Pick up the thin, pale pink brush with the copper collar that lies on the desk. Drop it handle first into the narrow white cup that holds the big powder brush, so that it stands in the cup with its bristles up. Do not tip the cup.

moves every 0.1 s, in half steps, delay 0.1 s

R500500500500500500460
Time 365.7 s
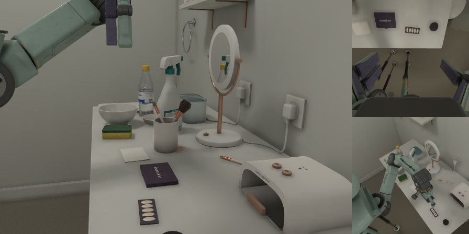C515 R473504377500600500525500403120e449477457

R505504505500502500460
R512510512500506500460
R527522528500512500460
R542532544500520500460
R554542556500526500460
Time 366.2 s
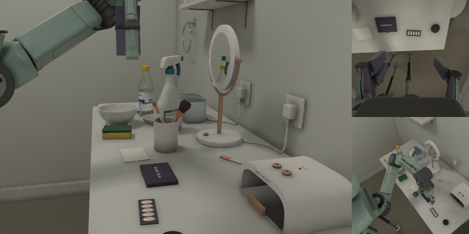C515 R479509383500600500516500401088e450483461

R561548561500528500460e492540534
R561550563500530500460e481526534
R562548565502530498468e477516530
R564550566502530498500e482518525
R564550566500530500500e481512521
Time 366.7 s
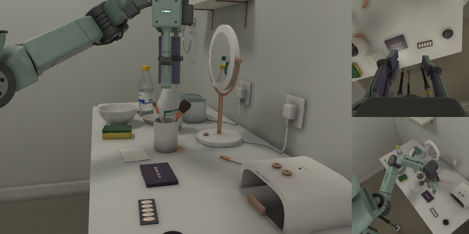C515 R496522400500600500488500401043e447492470

R566550566500530500500e485512519
R564552564502530498500e494524515
R563554562502530498500e500534514
R563558562500528498500e497516509
R561558561500528498500e499514506
